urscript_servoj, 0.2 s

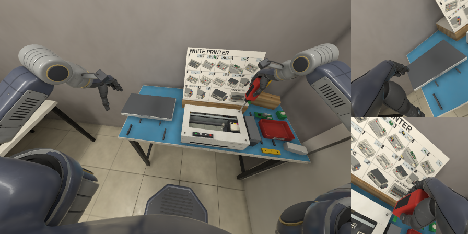R joints 56 88 -74 83 72 -71 27, 599 -297 1054, 1 4 -100, 100 1 1, 36, tips 15 20 124, 21 72 125, 4 72 125, -13 70 122, -28 67 109. L joints 83 84 -65 115 77 -83 29, 435 329 1072, 0 0 -100, -100 0 0, 96, tips 15 12 123, 21 -105 125, 4 -106 125, -12 -107 122, -28 -104 102. Torso joints 573. Base. Camera 107 11 1426, 59 9 -80, 15 -99 0
servoj([0.9752, 1.5425, -1.2948, 1.4531, 1.2514, -1.2360, 0.4800]) # right
rq_move(159) # right
set_thumb([0.015, 0.020, 0.124]) # right
set_index([0.021, 0.072, 0.125]) # right
set_middle([0.004, 0.072, 0.125]) # right
set_ring([-0.013, 0.070, 0.122]) # right
set_little([-0.028, 0.067, 0.109]) # right
servoj([1.4472, 1.4729, -1.1350, 2.0114, 1.3428, -1.4436, 0.5136]) # left
rq_move(0) # left
set_thumb([0.015, 0.012, 0.123]) # left
set_index([0.021, -0.105, 0.125]) # left
set_middle([0.004, -0.106, 0.125]) # left
set_ring([-0.012, -0.107, 0.122]) # left
set_little([-0.028, -0.104, 0.102]) # left
set_torso([0.573])
set_base([0.000, 0.000, 0.0000])

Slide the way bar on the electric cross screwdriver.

servoj([0.9720, 1.5287, -1.3044, 1.4515, 1.2396, -1.2274, 0.4809]) # right
rq_move(197) # right
set_thumb([0.016, 0.048, 0.116]) # right
set_index([0.020, 0.056, 0.121]) # right
set_middle([0.004, 0.063, 0.122]) # right
set_ring([-0.012, 0.066, 0.121]) # right
servoj([1.4440, 1.4734, -1.1367, 2.0089, 1.3412, -1.4431, 0.5144]) # left
set_thumb([0.015, 0.012, 0.124]) # left
set_index([0.022, -0.106, 0.124]) # left
set_ring([-0.013, -0.107, 0.121]) # left
set_little([-0.028, -0.104, 0.103]) # left
set_base([0.000, 0.000, 0.0001])
